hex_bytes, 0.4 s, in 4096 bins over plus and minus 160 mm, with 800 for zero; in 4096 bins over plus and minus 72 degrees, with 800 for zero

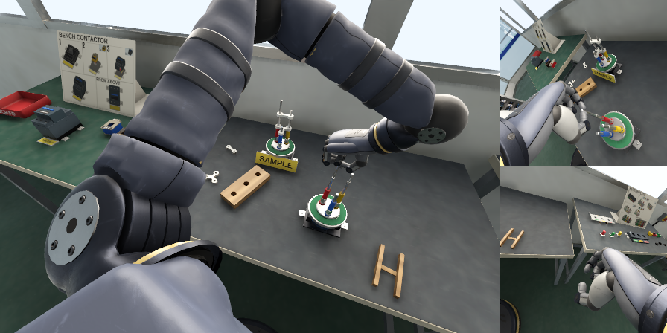R 495 364 -183, -17 97 20, 76 0 65, 11, tips 17 28 106, 18 66 108, 6 43 74, -10 40 66, -21 39 59. L 210 378 352, 0 100 0, 70 0 -71, 0, tips 17 -38 105, 19 -54 108, 6 -43 69, -10 -40 61, -21 -39 55. Base. Head 50 47. Camera 606, 0 73 68, 100 0 0

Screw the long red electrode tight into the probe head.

800800800800800800E308008008008008008008008008008008008008008008008217E87FB80080BD3BFFF7FF80F8038008008008017FF7D18027FB7DD7FA8047E6800800800800800
